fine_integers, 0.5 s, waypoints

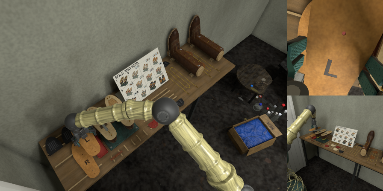R 861 85 181, 1 1 -100, -11 -99 -1, 100. Base. Camera 298 115 1299, 39 -37 -84, -72 -70 -3
86116,8473,18075,-31280,1681,-75,9992,0,0,0

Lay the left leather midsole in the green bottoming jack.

87393,-2995,20977,-31307,1636,-54,9184,4,0,2
